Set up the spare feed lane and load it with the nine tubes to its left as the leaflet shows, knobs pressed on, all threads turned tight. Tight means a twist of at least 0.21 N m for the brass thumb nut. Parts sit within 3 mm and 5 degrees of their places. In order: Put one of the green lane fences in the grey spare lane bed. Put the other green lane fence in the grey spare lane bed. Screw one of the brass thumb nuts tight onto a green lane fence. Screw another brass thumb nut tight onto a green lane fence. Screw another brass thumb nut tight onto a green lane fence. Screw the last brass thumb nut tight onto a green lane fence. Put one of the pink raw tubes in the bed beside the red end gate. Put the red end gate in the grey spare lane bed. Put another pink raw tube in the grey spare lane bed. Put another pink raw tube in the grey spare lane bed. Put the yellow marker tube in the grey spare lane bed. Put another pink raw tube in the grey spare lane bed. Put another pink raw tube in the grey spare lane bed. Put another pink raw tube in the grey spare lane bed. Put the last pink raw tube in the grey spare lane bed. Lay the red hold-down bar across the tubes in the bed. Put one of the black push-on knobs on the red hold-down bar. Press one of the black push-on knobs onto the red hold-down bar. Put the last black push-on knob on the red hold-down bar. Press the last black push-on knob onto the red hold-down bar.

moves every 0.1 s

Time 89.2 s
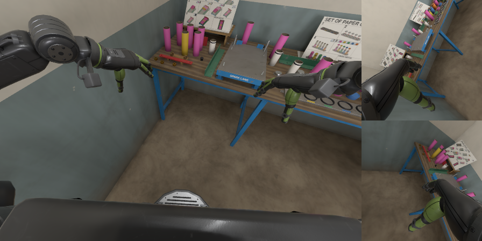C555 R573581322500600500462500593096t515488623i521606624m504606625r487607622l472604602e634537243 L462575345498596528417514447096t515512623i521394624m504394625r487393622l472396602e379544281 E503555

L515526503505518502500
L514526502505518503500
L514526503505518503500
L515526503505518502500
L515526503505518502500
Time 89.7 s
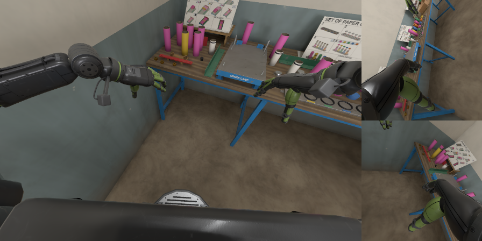C555 R573581322500600500462500593096t515488623i521606624m504606625r487607622l472604602e634537243 L472591348505593537402513483096t515512623i521394624m504394625r487393622l472396602e382550286 E503555

L514527503506518503500
L514526503506519503500
R499499499 L514526503505519503500
L514526503505518503500
L514526503505518502500e515513514
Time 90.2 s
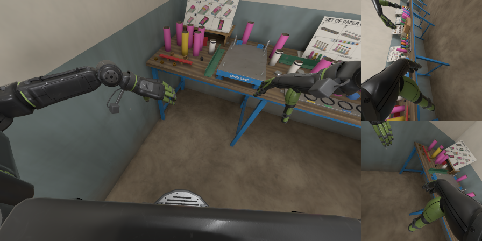C555 R573581322500600500462500593096t515488623i521606624m504606625r487607622l472604602e634537243 L480606350514589542402507518096t515512623i521394624m504394625r487393622l472396602e389558293 E503555

L514525503505518502500
L514525503505517503500
L511521502504514503500
L507514502503511502500
L503506501502506500500
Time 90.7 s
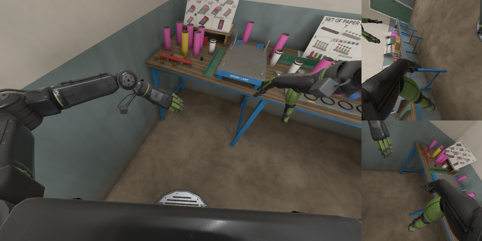C555 R573581321500600500462500593096t515488623i521606624m504606625r487607622l472604602e634536243 L487618352522587544411500545096t515512623i521394624m504394625r487393622l472396602e397565300 E503555

L501501499
hold
hold
hold
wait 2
L498498499
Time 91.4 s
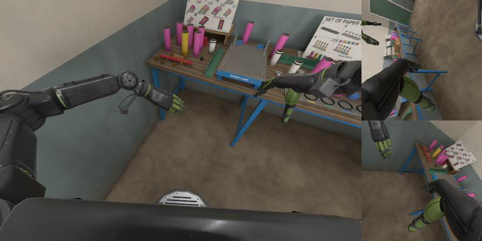C555 R573581322500600500462500593096t515488623i521606624m504606625r487607622l472604602e634537243 L488618352524587544412500547096t515512623i521394624m504394625r487393622l472396602e397566300 E503555

hold
hold
hold
B501499500
B505496500
B512493501
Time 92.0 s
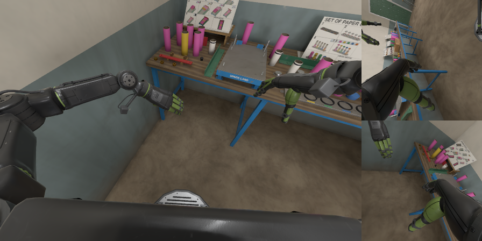C554 R573581322500600500462500593096t515488623i521606624m504606625r487607622l472604602e634537244 L488618353524586544412500547096t515512623i521394624m504394625r487393622l472396602e398566300 E503555

B518489502
B524484502
B529480502
L502500500500500501500 B535478503
B539475503
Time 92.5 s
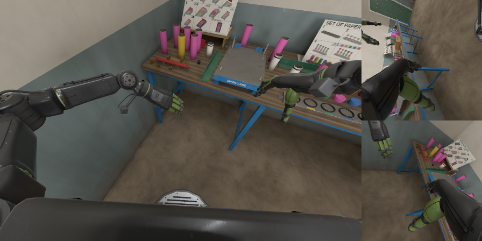C554 R573581322500600500462500593096t515488623i521606624m504606625r487607622l472604602e634536244 L488618353523587544412500547096t515512623i521394624m504394625r487393622l472396602e398566300 E503555

L500499500 B544471503
B548469504
B552467504
B554465504
B556463504
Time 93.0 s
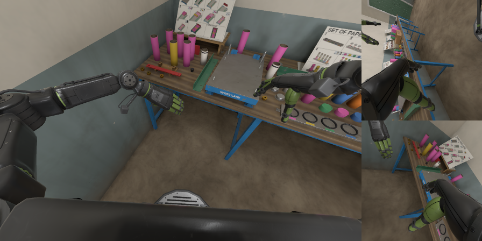C554 R573581322500600500462500593096t515488623i521606624m504606625r487607622l472604602e634536243 L488618353523587544412500547096t515512623i521394624m504394625r487393622l472396602e398566300 E503555

B558462505
B560462505
B560462505
B560461505
B559461505
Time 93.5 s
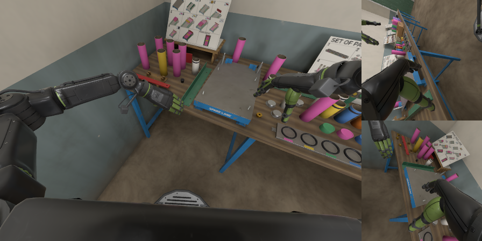C555 R573581322500600500462500593096t515488623i521606624m504606625r487607622l472604602e636536246 L488618353523587544412500547096t515512623i521394624m504394625r487393622l472396602e400566303 E503555

B557463504
B555464504
B553465504
B550467504
B547470504
